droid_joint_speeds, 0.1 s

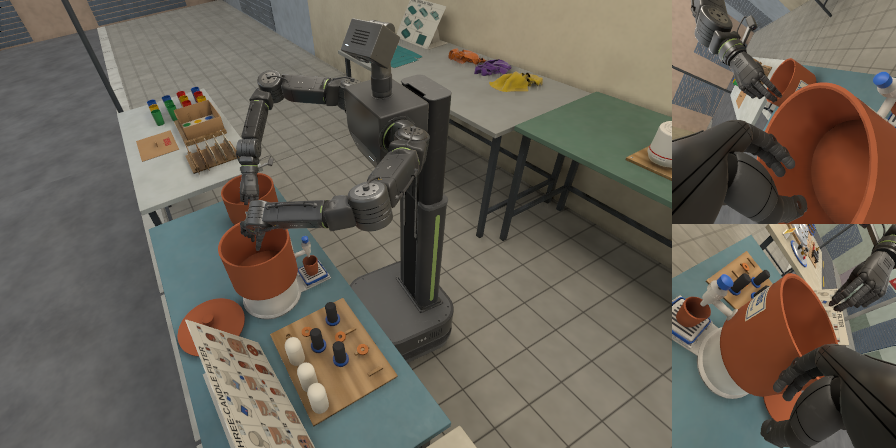R joints 100 42 -116 103 94 -31 -27, 535 -92 997, 27 -7 -96, 17 99 -2, 28, tips 12 19 104, 20 60 106, 5 59 105, -8 34 55, -18 33 50. L joints 98 47 -107 88 126 -48 -73, 569 156 1044, 26 -3 -96, 6 100 -2, 27, tips 13 -19 104, 20 -59 106, 5 -60 106, -8 -34 55, -18 -33 50. Torso joints 783. Base. Camera 589 1078 1858, -22 -72 -66, -92 38 -11

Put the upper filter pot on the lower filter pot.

[-0.03, 0.01, 0.02, -0.04, 0.06, 0.00, -0.08, 0.66, 0.000, 0.000, 0.000, 0.000, 0.000, 0.000, 0.000, 0.000, 0.000, 0.000, 0.000, 0.000, 0.000, 0.000, 0.000, -0.01, -0.04, 0.00, -0.05, 0.01, -0.01, 0.00, 0.67, 0.000, 0.000, 0.000, 0.000, 0.000, 0.000, 0.000, 0.000, 0.000, 0.000, 0.000, 0.000, 0.000, 0.000, 0.000, 0.000, 0.020, -0.009, -0.07]
